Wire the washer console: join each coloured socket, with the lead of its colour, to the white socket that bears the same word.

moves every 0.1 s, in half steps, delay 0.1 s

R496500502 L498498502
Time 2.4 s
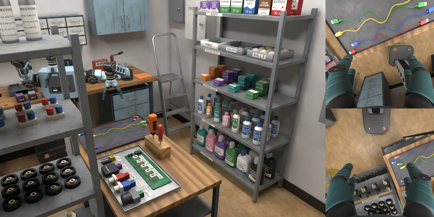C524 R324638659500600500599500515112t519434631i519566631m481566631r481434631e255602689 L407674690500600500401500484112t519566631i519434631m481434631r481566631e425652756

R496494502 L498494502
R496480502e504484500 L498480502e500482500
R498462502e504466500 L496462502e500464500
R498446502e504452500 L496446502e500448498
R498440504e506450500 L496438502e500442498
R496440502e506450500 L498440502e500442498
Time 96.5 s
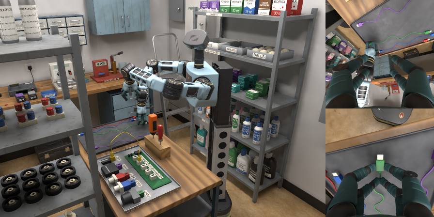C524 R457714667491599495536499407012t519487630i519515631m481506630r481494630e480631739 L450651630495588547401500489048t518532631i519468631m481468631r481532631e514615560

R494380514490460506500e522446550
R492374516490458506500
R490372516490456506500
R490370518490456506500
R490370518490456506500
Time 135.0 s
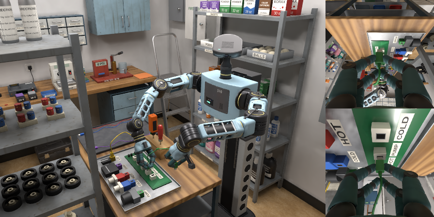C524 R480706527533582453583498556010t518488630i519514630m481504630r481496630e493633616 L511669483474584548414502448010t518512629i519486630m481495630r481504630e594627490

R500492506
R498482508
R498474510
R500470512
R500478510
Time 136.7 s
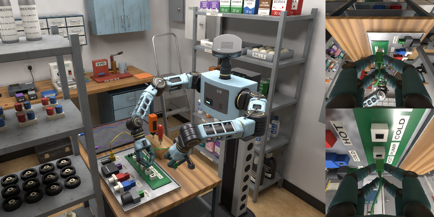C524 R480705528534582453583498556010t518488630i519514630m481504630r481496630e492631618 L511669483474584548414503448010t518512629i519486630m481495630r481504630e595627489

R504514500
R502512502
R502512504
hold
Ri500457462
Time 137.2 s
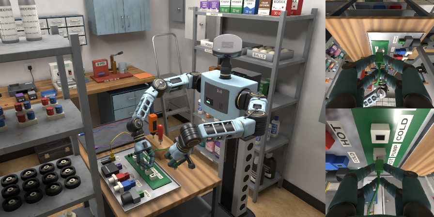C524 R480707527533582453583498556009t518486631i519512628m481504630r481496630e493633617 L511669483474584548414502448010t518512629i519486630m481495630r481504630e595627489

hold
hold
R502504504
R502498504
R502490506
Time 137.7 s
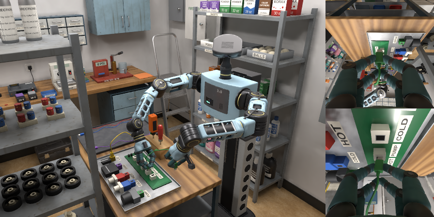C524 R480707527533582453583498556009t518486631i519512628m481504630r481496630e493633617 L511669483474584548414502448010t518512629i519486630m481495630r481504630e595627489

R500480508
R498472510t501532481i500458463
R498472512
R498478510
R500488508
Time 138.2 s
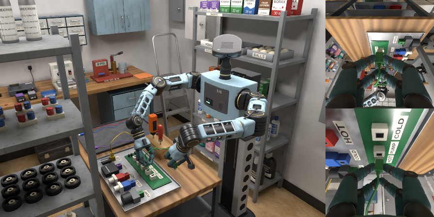C524 R480702528533582453583498556010t519486631i519512628m481504630r481496630e492630619 L511669483474584548414502448010t518512629i519486630m481495630r481504630e595627489

hold
R500498504
hold
R502496504
hold
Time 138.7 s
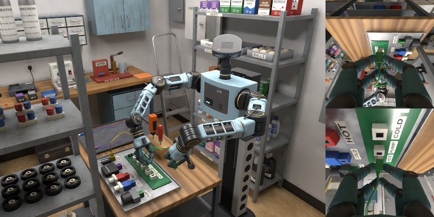C524 R479702529534582453583498556010t519486631i519512628m481504630r481496630e491629620 L511669483474584548414503448010t518512629i519486630m481495630r481504630e595627489

hold
hold
R502508500494502504500t499532480i500458464
R504516498488502510500
R506520498488502508500
R506520498
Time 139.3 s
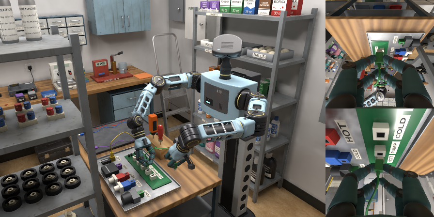C524 R480703528531581451583502555010t519486631i519512628m481504630r481496630e491629621 L511669483474584548414503448010t518512629i519486630m481495630r481504630e595627489

R506518498
R506516498
R504512500
R502512502
hold
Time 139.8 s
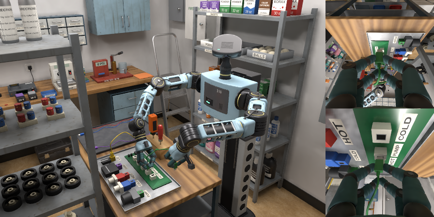C524 R480707527530580448583505555010t518486631i519512628m481504630r481496630e491631621 L511669483474584548414502448010t518512629i519486630m481495630r481504630e595627489

hold
R500510502500500500500
hold
hold
R502504504
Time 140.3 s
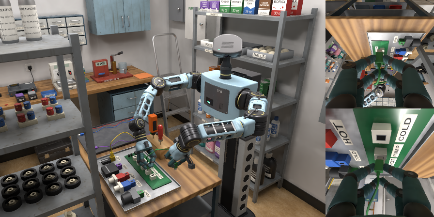C524 R480707527529580448584505555009t518486631i519512628m481504630r481496630e491631621 L511669483474584548414502448010t518512629i519486630m481495630r481504630e595627489

R500498504i500458465
R500488506
R498480508
R498472510
R498472512
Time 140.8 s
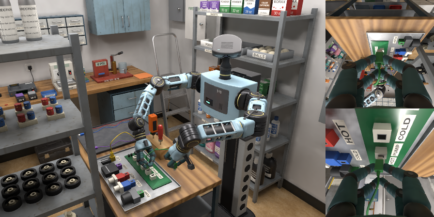C524 R480705527529580448584505555010t518486631i519512628m481504630r481496630e490630622 L511669482474584548414503448010t518512629i519486630m481495630r481504630e595627489

R498478510t500533479
hold
R500494504
hold
hold
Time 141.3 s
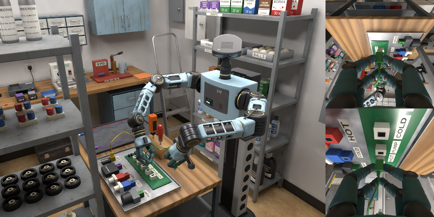C524 R479701528529580448584505555010t518487631i519512629m481504630r481496630e490627623 L511669483474584548414502448010t518512629i519486630m481495630r481504630e595627489

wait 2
R502508504
R504516504
R506522502
R506520500i500458466
R506518498
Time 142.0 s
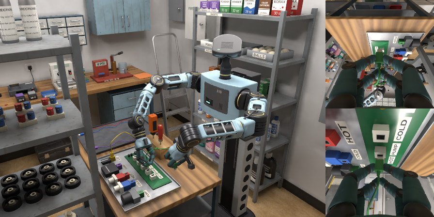C524 R480704528529580448584505555010t518487631i519512629m481504630r481496630e490629623 L511669483474584548414503448010t518512629i519486630m481495630r481504630e595627489

R504516498
R502514500
R500514504
hold
hold
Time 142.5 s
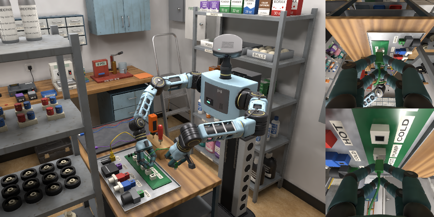C524 R481706528529580448584505555010t518487630i519512629m481504630r481496630e490631622 L511669483474584548414502448010t518512629i519486630m481495630r481504630e595627489

hold
R498506504
R498500504
R498492506
R498484508
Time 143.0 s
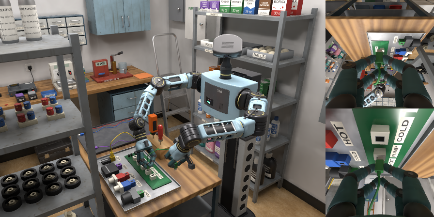C524 R480706528529580448584505555010t518487630i519513629m481504630r481496630e490631622 L511669483474584548414502448010t518512629i519486630m481495630r481504630e594627490

R498474510
R498470512
R500478510
R498486506
R500494504
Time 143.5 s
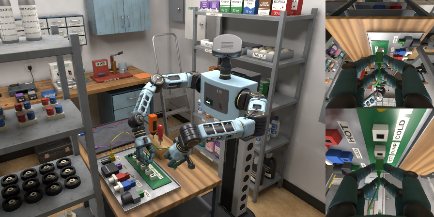C524 R480702529529580448584505555010t518487630i519513629m481504630r481496630e489628624 L511669483474584548414502448010t518512629i519486630m481495630r481504630e595627489

hold
hold
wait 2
R506508496
R510516488
R510522486
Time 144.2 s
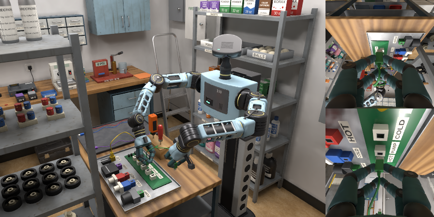C524 R479701529529580448584505555010t518487630i519513629m481504630r481496630e489628624 L511669483474584548414502448010t518512629i519486630m481495630r481504630e595627489

R508520490
R506518496
R506514498t501533478i500458466
R504514500
R502514504
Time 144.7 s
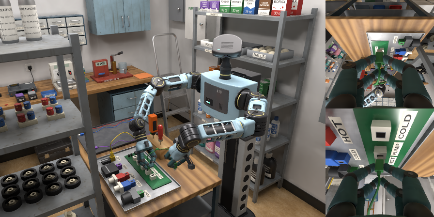C524 R481706526529580448584505555010t518487630i519513629m481504630r481496630e491631621 L511669483474584548414503448010t518512629i519486630m481495630r481504630e595627489

hold
R500514504
hold
hold
R500508504
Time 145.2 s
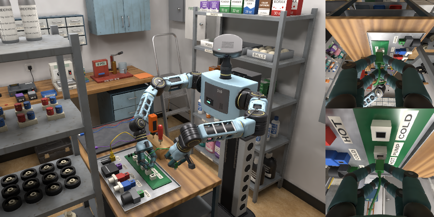C524 R481706526529580448584506555009t519488630i519513629m481504630r481496630e491632621 L511669483474584548414502448010t518512629i519486630m481495630r481504630e595627490

R500502504
R500492506e500492500
R498484508e500486502
R498476510
R500470512
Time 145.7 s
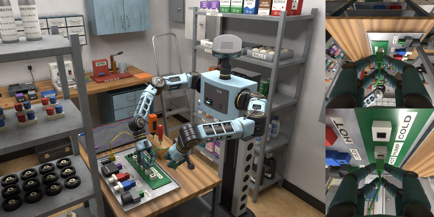C524 R480705527529580448584505555010t519488630i519514629m481504630r481496630e491630621 L510669482474584548414503448010t518512629i519486630m481495630r481504630e595627490

R500478510
R500486508
hold
hold
R500498504
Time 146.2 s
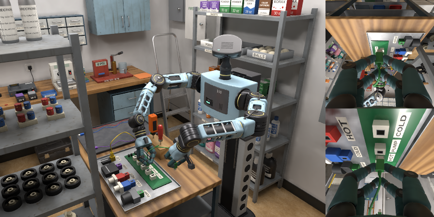C524 R480702528529580448584505555010t520488630i519514629m481504630r481496630e490627623 L511669483474584548414503448010t518512629i519486630m481495630r481504630e595627489

hold
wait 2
R500508502
R500516502
R502522500
R504520500
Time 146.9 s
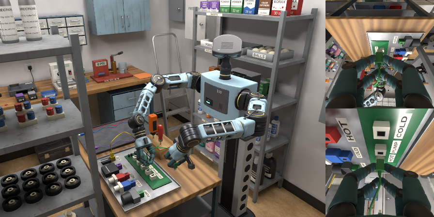C524 R480703528529580448584505555010t520488630i519514629m481504630r481496630e490628622 L511669483474584548414502448010t518512629i519486630m481495630r481504630e595627489

R506516498
R506514498
R504514500
R502512502
R502512504
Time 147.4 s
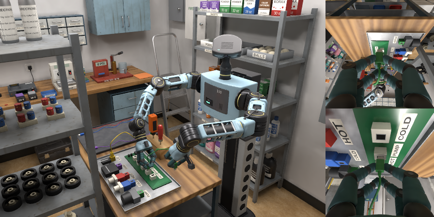C524 R481707527529580448584505555010t520488630i519514629m481504630r481496630e491631621 L511669483474584548414502448010t518512629i519486630m481495630r481504630e595627489

Rt499532479i501456465
hold
Ri501456465
hold
hold
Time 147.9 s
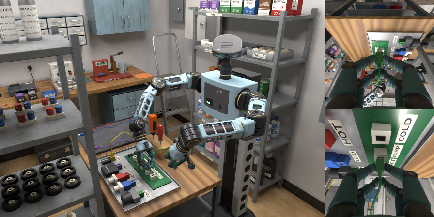C524 R481707527529580448584505555010t518488630i519514629m481504630r481496630e491631621 L511669483474584548414502448010t518512629i519486630m481495630r481504630e595627489

R500510504
R500514504
R502520504
R502526504
R500528502
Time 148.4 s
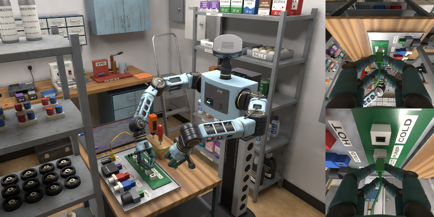C524 R481708527529580448584505555009t518488629i519514629m481504630r481496630e491632621 L511669483474584548414502448010t518512629i519486630m481495630r481504630e595627489

R500528502
hold
hold
R502512504
hold
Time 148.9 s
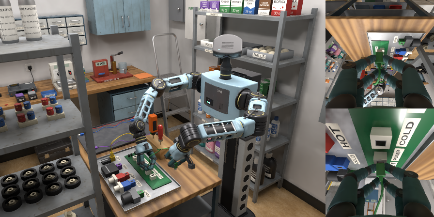C524 R480710527529580448584505555009t518489629i519514630m481504630r481496630e491633620 L511669483474584548414502448010t518512629i519486630m481495630r481504630e594628490

hold
R502508504
R502504504t501524487i500463476m500466473r500534473
R500500504t500509496i500486494m500487493r500513493
R500498504t500499500i500501500m500501500r500499500
Rt500497500i500503500m500503500r500497500
R502498504t500495500i500504500m500505500r500495500
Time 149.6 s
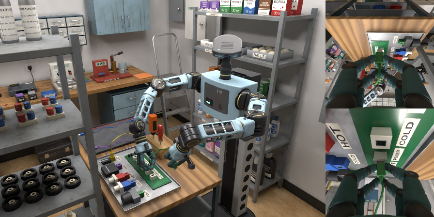C524 R480710527529580448583505555012t518488629i519516630m481506630r481494630e491633620 L511669483474584548414503448010t518512629i519486630m481495630r481504630e595628490

R502494504t500490501i500507500m500513500r500487500
R502486504t501491501i500507500
R502478504t501496501i500502500m500510500r500490500
R502472506i500499500m500505500r500495500
R502470506t500501501
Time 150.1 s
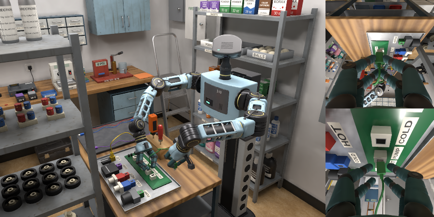C524 R480708527529580448584505555030t518478630i519524631m481518631r481482631e491632621 L511669483474584548414503448010t518512629i519486630m481495630r481504630e595627489

R500470506
R500474504
R500480504
R502488504
R502494504
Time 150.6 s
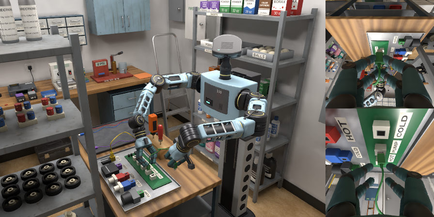C524 R480702528529580448584505555027t518479631i519522630m481520631r481480631e490628623 L511669483474584548414503448010t518512629i519486630m481495630r481504630e595627489

hold
Rt500505500i500496501m500496500r500504500
hold
Rt500505500m500496500r500504500
Rt500505500i500495500m500496500r500504500
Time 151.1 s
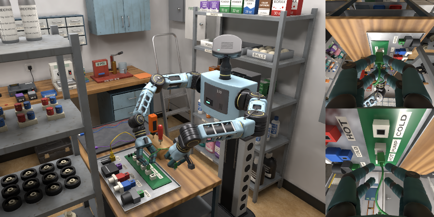C524 R480702528529580448584505555020t518483631i519519631m481518631r481482631e490627623 L511669483474584548414503448010t518512629i519486630m481495630r481504630e595627489

Rt500505500i500494500m500496500r500504500
Rt500505500m500496500r500504500
Rt500505500i500495500m500496500r500504500
Rt500505500i500494500m500496500r500504500
Rt500505500i500494500m500496501r500504501
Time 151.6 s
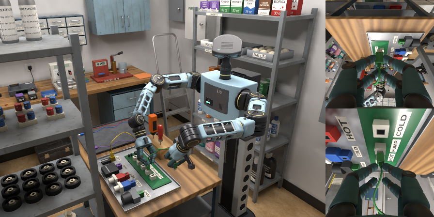C524 R480702528529580448584505555006t518490631i519512631m481512631r481488631e490627623 L511669483474584548414502448010t518512629i519486630m481495630r481504630e595627489

Rt500505500i500494500m500496501r500504501
Rt500500499i500499499m500495500r500505500
Rt500500499m500494500r500506500
Rm500494500r500506500
Rm500494500r500506500
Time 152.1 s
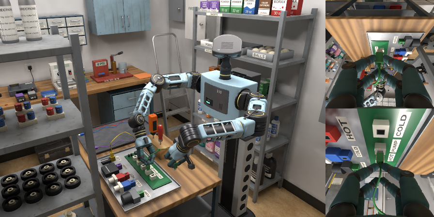C524 R480702528529580448584505555004t518491631i519511632m481507632r481493632e490627623 L511669483474584548414502448010t518512629i519486630m481495630r481504630e595627489

Rt500501499i500497499m500497498r500503498
Rt500514493i500478489m500477486r500523486
Rt500526484i500462473m500462469r500538469
Rt500533476i500455459m500455455r500545455
hold
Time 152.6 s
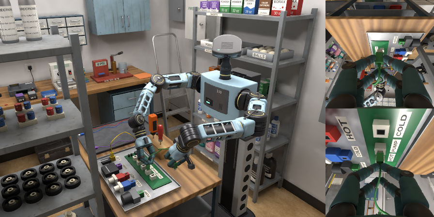C524 R480702528529580448584505555000t519493630i519509631m481505631r481495631e490627623 L511669483474584548414503448010t518512629i519486630m481495630r481504630e595627489

Rm500456456r500544456
Rt500529480i500459465m500459462r500541462
Rt500526483i500462471m500462468r500538468
Rt500523486i500467476m500466474r500534474
Rt500519490i500471482m500470480r500530480
Rt500516493i500476487m500475485r500525485
R502504504t500512495i500482491m500481490r500519490
R502508502t500508497i500488495m500487494r500513494
R502516502i500486493m500485492r500515492
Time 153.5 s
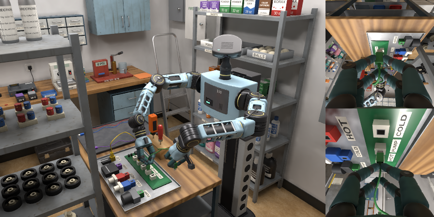C524 R480702528529580448584505555000t519493631i519509631m481505631r481495632e490627623 L511669483474584548414502448010t518512629i519486630m481495630r481504630e595627489

R502524502t500509496i500485493m500484492r500516492
R502530502t500510495i500483492m500482490r500518490
R500534502
R498534502t501512495i500481491m500480489r500520489
R498536502t501513494i500480490m500479488r500521488
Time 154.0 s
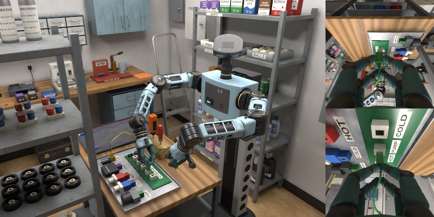C524 R481703528529580447584506554000t518493630i519509630m481505632r481495632e490629622 L512669483473584547414502448010t518512629i519486630m481495630r481504630e594627490

Ri500479490m500478487r500522487
Rt501515493i500478489m500477486r500523486
Ri500477488m500476485r500524485
Rt501516492i500476487m500475484r500525484
Rt501517491i500475486m500474483r500526483
R504526498i500474485m500473482r500527482
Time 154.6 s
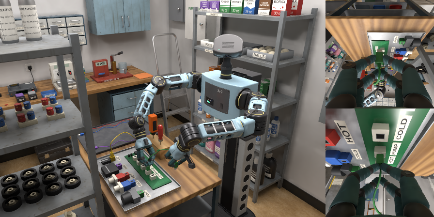C524 R480704528529580448584505554000t518492630i519509630m481505631r481495631e491630622 L511669483474584547414502448010t518512629i519486630m481495630r481504630e594628490

R504520498t501518491i500473485m500472482r500528482
R504510498t500519490i500472484m500471480r500529480
R502500500t500520490i500471483m500470480r500530480
R504490500t500520489i500470482m500469478r500531478
R504488500t501521488i500469480m500468477r500532477
R504488502i500467479m500467476r500533476
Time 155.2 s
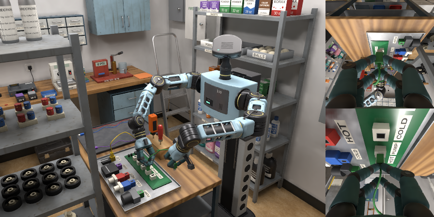C524 R480704528529581449584504555000t518493630i519509630m481505631r481495631e490629622 L510669482474584548414503448010t518512629i519486630m481495630r481504630e594628490

R504488502t500522487i500466478m500466475r500534475
Rt500523487i500465477m500465474r500535474
Rt500523486i500465475m500465473r500535473
Rt500524485i500464473m500464471r500536471
hold
R504494502t500525484i500462471m500462469r500538469
R504506502t500526483i500461470m500462468r500538468
R504518502i500461469m500461467r500539467
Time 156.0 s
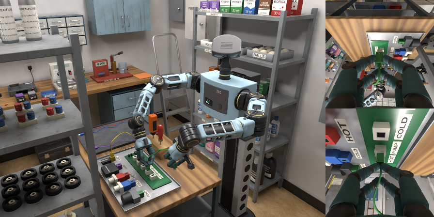C524 R480703528530580448584505555000t519493630i519509631m481505631r481495631e490628623 L510669483474584548414503448010t518512629i519486630m481495630r481504630e595627489

R504522500t500527482i500460468m500460466r500540466
R504520500t500528481i500459466m500460464r500540464
R504512500m500459463r500541463
R502504500
R502500502t500519488i500469478m500470477r500530477
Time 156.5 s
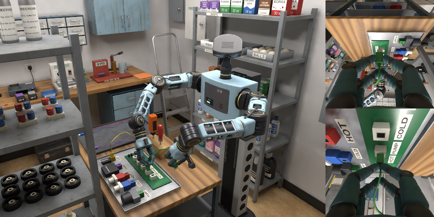C524 R480703528529580448584505554000t519493630i519509631m481504631r481495631e490629622 L511669483474584547414502448010t518512629i519486630m481495630r481504630e595627490

R504498502t500499497i500493494m500496494r500504494
Rt500485501i500513500m500517500r500483500
Rt500482501i500517500m500519500r500481500
Rt500483502i500519501
R500498504t500493501i500510501
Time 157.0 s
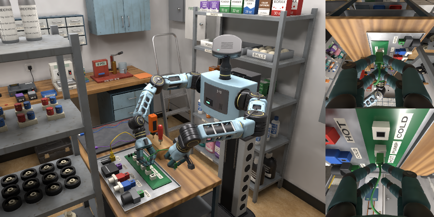C524 R480703528529580448584505555018t519482630i519516630m481515630r481485630e490629623 L511669483474584548414503448010t518512629i519486630m481495630r481504630e595627489

R498494508t500499500i500503500
R496488512i500499500
R492472522
R486458532e494468524
R478438544
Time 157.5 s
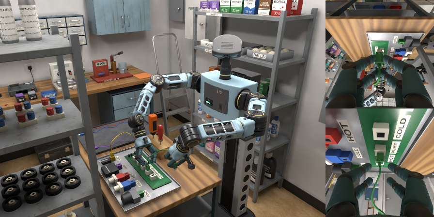C524 R479701529529580448584505555034t519475631i519525631m481524631r481476631e489627624 L511669482474584548414503448010t518512629i519486630m481495630r481504630e595627489

R474424550
R472410554
R474398552
R476386546
R478378538
